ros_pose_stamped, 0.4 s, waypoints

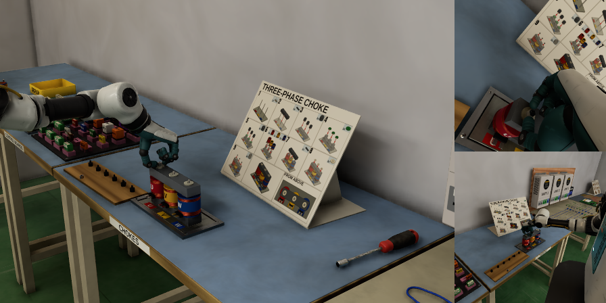R 411 -567 101, -1 -1 -100, 93 -36 0, 5, tips 18 33 106, 18 62 108, 6 44 74, -10 40 66, -21 39 59. Base. Camera -654 -1461 663, 78 51 -35, 54 -84 -1
pose: {position: {x: 0.4106, y: -0.5672, z: 0.1011}, orientation: {x: 0.825, y: 0.565, z: -0.006, w: 0.001}}
gripper: {position: 0.0046}
thumb: {thumb_x: 0.0177, thumb_y: 0.0333, thumb_z: 0.1064}
index: {index_x: 0.0177, index_y: 0.0621, index_z: 0.1084}
middle: {middle_x: 0.0062, middle_y: 0.0436, middle_z: 0.0736}
ring: {ring_x: -0.0099, ring_y: 0.0403, ring_z: 0.0657}
little: {little_x: -0.0213, little_y: 0.0390, little_z: 0.0593}
base: {forward: 0.0000, left: 0.0000, turn_left: 0.000}

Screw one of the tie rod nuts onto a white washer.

pose: {position: {x: 0.4120, y: -0.5682, z: 0.1012}, orientation: {x: 0.650, y: 0.760, z: -0.002, w: -0.005}}
gripper: {position: 0.0036}
thumb: {thumb_x: 0.0176, thumb_y: 0.0334, thumb_z: 0.1063}
index: {index_x: 0.0177, index_y: 0.0600, index_z: 0.1074}
middle: {middle_x: 0.0061, middle_y: 0.0430, middle_z: 0.0739}
ring: {ring_x: -0.0101, ring_y: 0.0401, ring_z: 0.0654}
little: {little_x: -0.0210, little_y: 0.0390, little_z: 0.0593}
base: {forward: 0.0000, left: 0.0001, turn_left: 0.000}
